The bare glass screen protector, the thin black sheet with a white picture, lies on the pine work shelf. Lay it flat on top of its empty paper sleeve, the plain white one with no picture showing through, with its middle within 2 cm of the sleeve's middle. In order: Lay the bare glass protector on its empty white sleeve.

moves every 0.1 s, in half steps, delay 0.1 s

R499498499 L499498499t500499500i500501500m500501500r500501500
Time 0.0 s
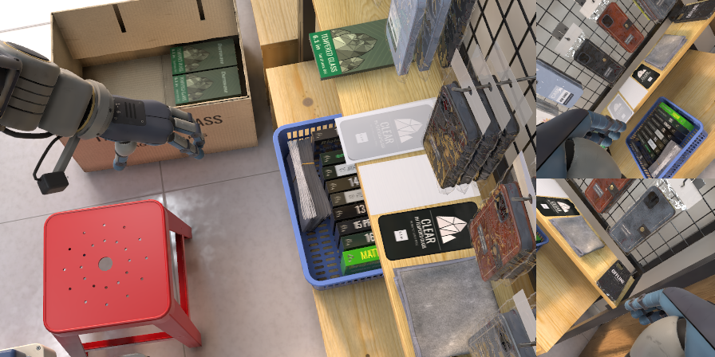C567 R495690237500600500598500518080t513490603i518589604m503590605r489590602e450569201 L455684336500600500402500482080t513510603i518411604m503411605r489410602e418569291

L504504499493492498500
L516510497486478496500i500502500
L524516497480470496500t500499500m500502500r500502500
L524518497479468495500t500498501i500501501m500503500r500502500
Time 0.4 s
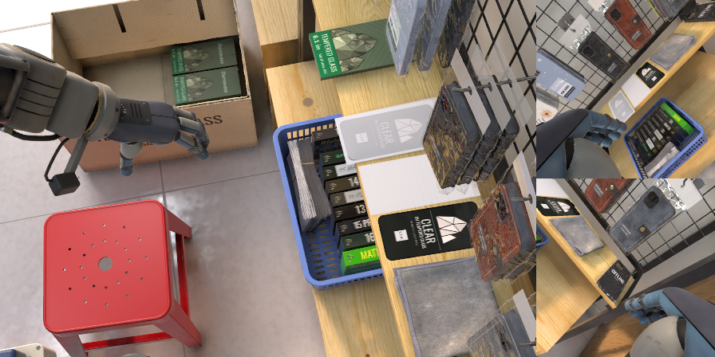C567 R495690237500600500598500518080t513490603i518589604m503590605r489590602e450569201 L458686336502600491405499469080t513509603i518413604m503412605r489411602e420571293

L523518498478468493500m500502500r500502500
L523516495478468493500t500498501i500502501m500502500r500502500
L523518495479468495500
L523518495479468495500t500498500i500501500
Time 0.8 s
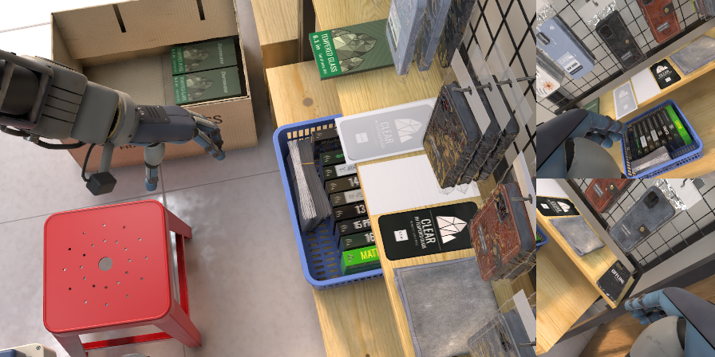C567 R495690237500600500598500518080t513490603i518589604m503590605r489590602e450569201 L464691334511596474417495445080t513507604i518415605m503414605r490414602e424574297

L523518495478468493500t500496501i500501500m500501500r500502500
L523516495478468493500t500489502i500505501m500503500r500503500
L523518495479468495500t500497500i500502500m500501500
L523518495479470495500t500490501i500506501m500503500r500502500
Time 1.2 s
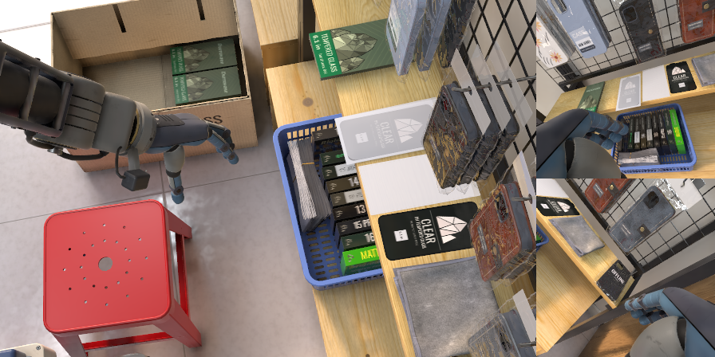C567 R495690237500600500598500518080t513490603i518589604m503590605r489590602e450569201 L469694333521591464430489430070t513500606i518418606m503416605r490417602e427577300

L523518495479470495500t500501500i500501500
L521518497479468495500t500490501i500506501m500505500r500502500
L523518495478468493500t500502499i500499499m500501500
L523518495478468493500t500491500i500505500m500503500r500503500
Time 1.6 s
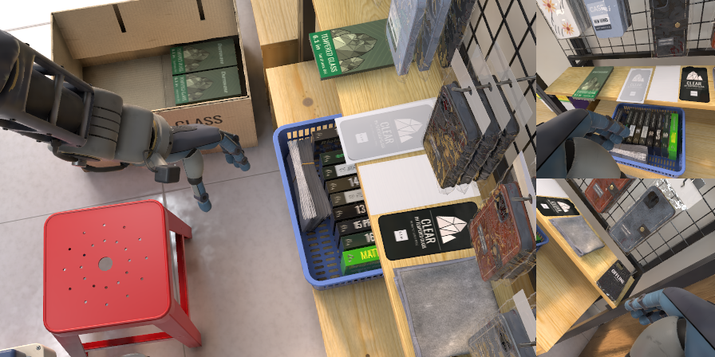C567 R495690237500600500598500518080t513490603i518589604m503590605r489590602e450569201 L475698332534583456447479418060t513494606i518422606m503420605r490418602e431580304

L523518495479468495500t500504499i500498499m500502500
L522518494479468495500t500490500i500507501m500507500r500502500
L523518493478468496500t500504499i500499500m500501500
L523518493478468496500t500495499i500504500m500502500r500502500
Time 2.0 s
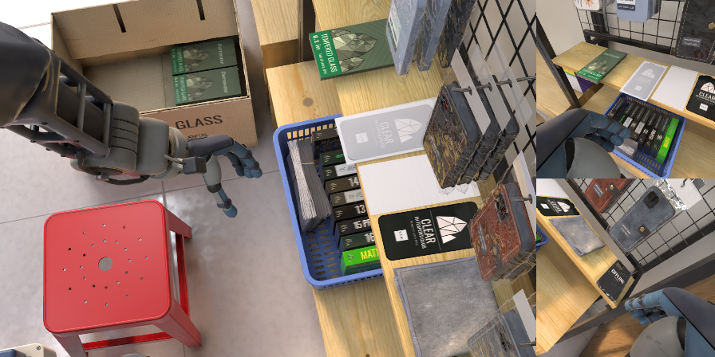C567 R495690237500600500598500518080t513490603i518589604m503590605r489590602e450569201 L481702331548574453467466412053t513491606i518425606m504424605r490421602e434584306

L522518494479468495500t500506499i500497499
L522518494478468493500t500497500i500503500m500504500r500503500e509518516
L523518493478468493500t500506499i500499499m500501500e509520516
L523518493479468495500t500503499i500499499m500501500
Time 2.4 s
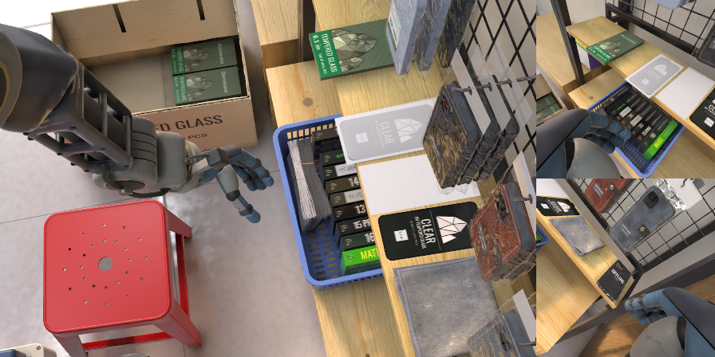C567 R495690237500600500598500518080t513490603i518589604m503590605r489590602e450569201 L487707330564563455489450414056t513494605i518426606m504425605r490424602e437588309

L523518493479468495500i500500499r500502500
L522518494479468495500t499500500i500501500m500501500
L523518493479468495500t500499500r500502500
L525518491479470495500t500498500i500502500
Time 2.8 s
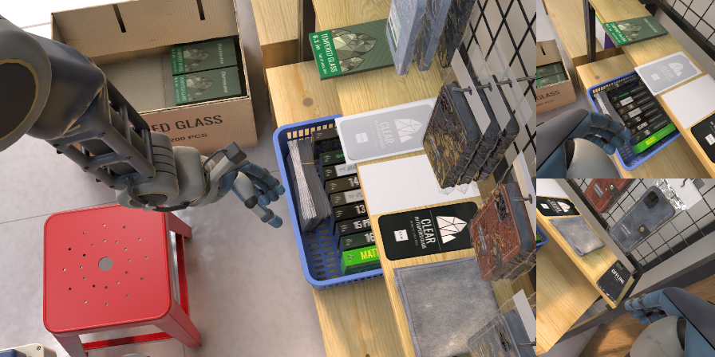C567 R495690237500600500598500518080t513490603i518589604m503590605r489590602e450569201 L493711328576553463506437423057t512495604i518426605m504426605r490425602e441592310

L523518493478470493500t500496500i500503500r500502500
L523520493478468493500t500491500i500506500m500502500r500503500
L523518493479468495500t500496500i500502500
L523518490478468496500t500491500i500505500m500504500r500503500e530518494
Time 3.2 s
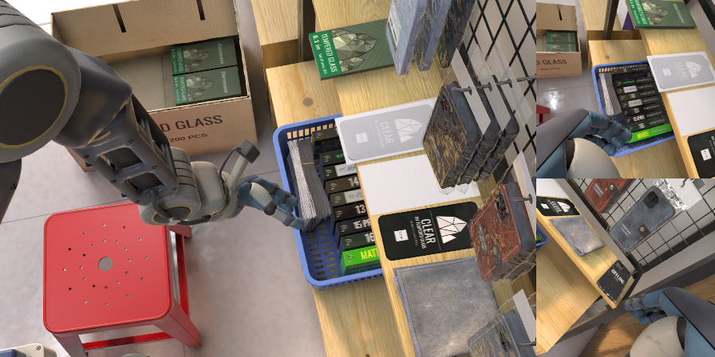C567 R495690237500600500598500518080t513490603i518589604m503590605r489590602e450569201 L497715327584546472519426435048t513489604i518430605m504427605r490428602e445596312

L523518490478468496500t500502500i500499500e539518484
L525518491479468495500t500502500i500501500m500501500e542518478
L525516491479468495500m500502500r500501500e539518478
L525518491479468495500t500501500i500501500m500501500e539518478
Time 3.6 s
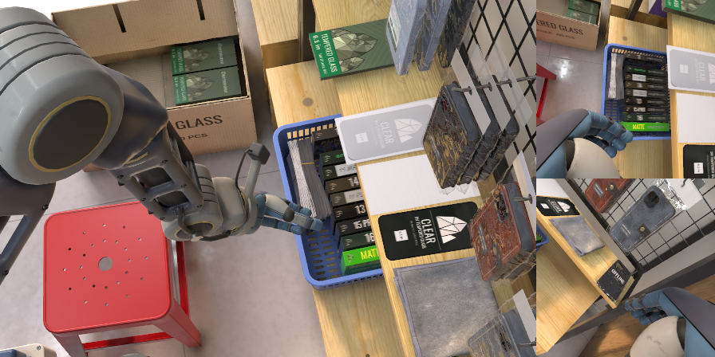C567 R495689237500600500598500518080t513490603i518589604m503590605r489590602e450569201 L504719326592538488530415457047t513490604i518431605m504430605r490430602e453600308

L525518491479468495500t500496500i500502500r500502500e539518478
L525518491478468493500t501491500i500505500m500502500r500503500e537518478
L525516491478468493500t500496500i500502500e534518478
L525516491479468495500t501490498i500507499m500505499r500503500e532518476
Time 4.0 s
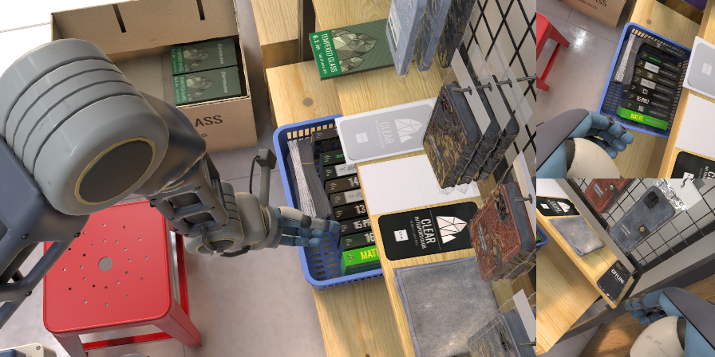C567 R495690237500600500598500518080t513490603i518589604m503590605r489590602e450569201 L510723325594534504534408480038t513484604i517434605m504432605r490432602e461604304

L525516491478468496500t499503500i500501500m500503500e531518475
L526516490478468496500e530518476
L517512492483476496500t499506501i500497501e521516484
L507504496e510508491
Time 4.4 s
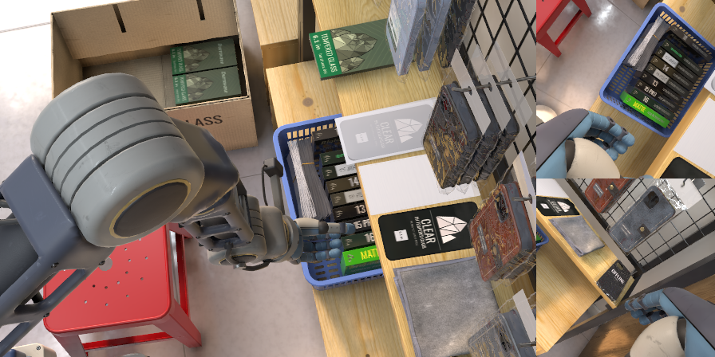C567 R495690237500600500598500518080t513490603i518589604m503590605r489590602e450569201 L514726324593533518533406499039t512486605i517435605m504435605r490434602e466607299

Li500499500
hold
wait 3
L497496500
hold
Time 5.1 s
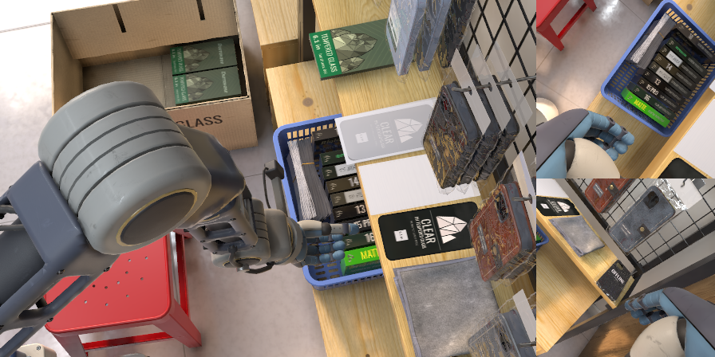C567 R495690237500600500598500518080t513490603i518589604m503590605r489590602e450569201 L514726323593533518533406499040t512487605i518435605m504435605r490434602e466608298

hold
L506500500
L541514506497498494500e520526495
L577528514493498490500e527550503
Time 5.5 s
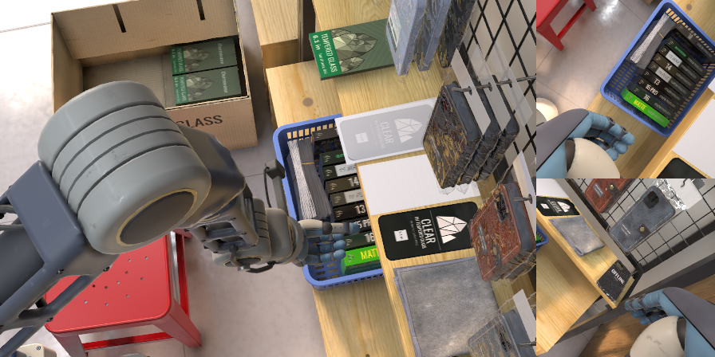C567 R495689237500600500598500518080t513490603i518589604m503590605r489590602e450569201 L520728324593531518531405501040t512487605i518435605m504435605r490434602e468610298

L590528516493498490500e518554516
L584520516493498490500e509550525
L563514513
L539516508
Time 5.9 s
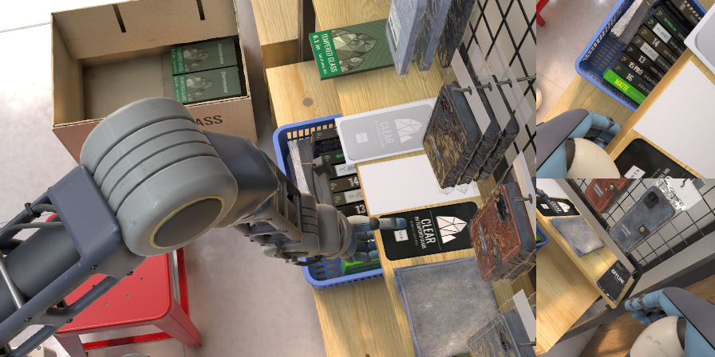C567 R495690237500600500598500518080t513490603i518589604m503590605r489590602e450569201 L536733327595526518526403505040t512487605i518434605m504435605r490434602e471620302

L520520504
L507524502
L500516500
hold
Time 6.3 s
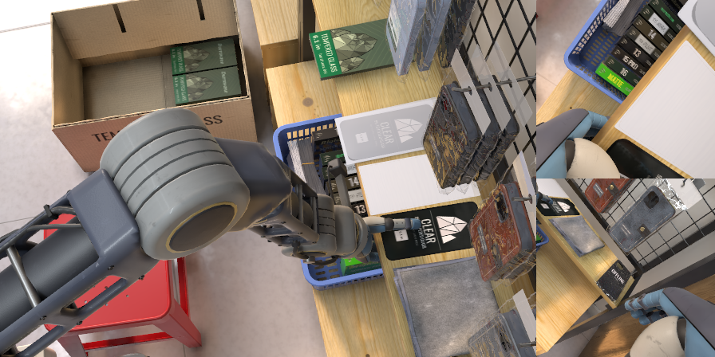C567 R495690237500600500598500518080t513490603i518589604m503590605r489590602e450569201 L538737328595526518526403505043t512490605i518434605m504435605r490434602e473625302

Lt501496500
Lt501495500
Lt501494500
L497504500t501493499
L494506500
L486506496t501492499
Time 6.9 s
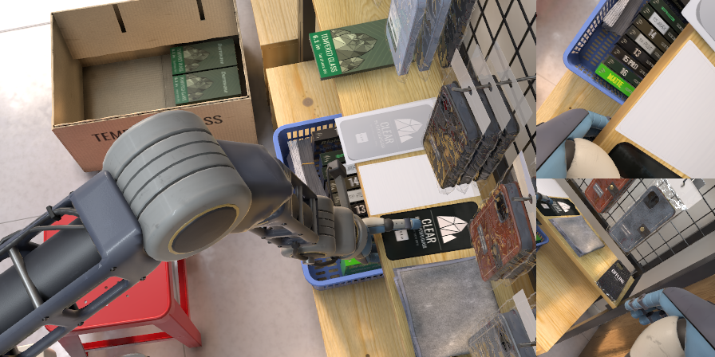C567 R495690237500600500598500518080t513490603i518589604m503590605r489590602e450569201 L538738328595526518525403504045t512492604i518434605m504435605r490434602e473626302

L479504495t501490499
L473502494t501488499
L469502493t501486499
L469502493t501485499
